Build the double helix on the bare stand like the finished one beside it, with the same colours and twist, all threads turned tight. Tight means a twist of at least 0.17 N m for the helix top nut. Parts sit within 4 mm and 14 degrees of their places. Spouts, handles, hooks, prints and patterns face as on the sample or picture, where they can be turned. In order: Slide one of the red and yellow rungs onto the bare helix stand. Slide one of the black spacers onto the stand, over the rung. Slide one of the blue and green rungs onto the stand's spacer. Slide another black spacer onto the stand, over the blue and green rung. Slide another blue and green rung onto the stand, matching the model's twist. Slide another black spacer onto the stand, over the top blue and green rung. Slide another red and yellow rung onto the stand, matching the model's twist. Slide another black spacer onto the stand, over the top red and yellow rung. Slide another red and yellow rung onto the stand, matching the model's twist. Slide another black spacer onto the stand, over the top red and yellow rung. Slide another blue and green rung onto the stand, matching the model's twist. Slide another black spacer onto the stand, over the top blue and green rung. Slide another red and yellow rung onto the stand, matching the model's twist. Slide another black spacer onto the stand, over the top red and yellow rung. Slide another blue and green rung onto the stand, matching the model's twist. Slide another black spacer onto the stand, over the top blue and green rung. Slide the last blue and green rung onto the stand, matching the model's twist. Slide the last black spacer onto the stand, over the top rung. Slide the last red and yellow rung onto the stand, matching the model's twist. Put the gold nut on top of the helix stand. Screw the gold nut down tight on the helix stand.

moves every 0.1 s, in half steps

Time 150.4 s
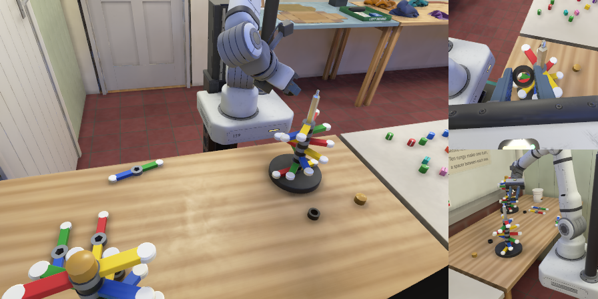C539 R551579415564561546559500419031e521509473

R591460498490498512500
R582486506488498514500
R564504510488496514500
R535508507493498509500
R512504502
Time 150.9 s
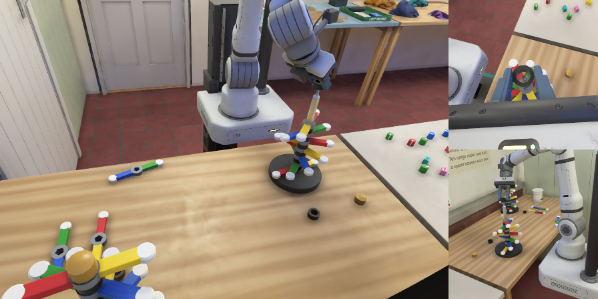C539 R567577417556571543561499421031e525508479

hold
hold
R503506504
R505512505
R503520504
